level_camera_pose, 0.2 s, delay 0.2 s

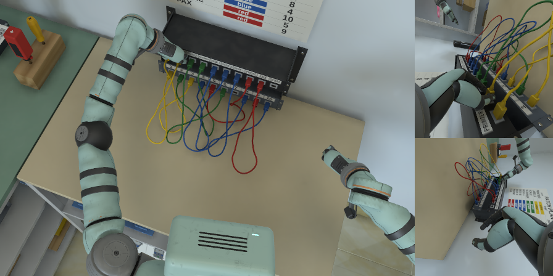R 369 975 407, 43 74 52, -77 0 64, 13, tips 13 21 104, 13 58 105, 6 36 62. L -50 1011 730, 17 87 47, -92 -3 39, 2, tips 20 -30 103, 14 -51 105, 6 -38 52. Base. Camera 1219, 3 91 42, 100 -3 0
R592744352543574552423500564013t500500500i500500500m500500500 L487753433517587547408497539002t500500500i500500500m500500500 B500500500

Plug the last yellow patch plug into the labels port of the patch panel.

R592744352543574551423500564013m500501499 L487753431517587547408497538004t500502500i499497500
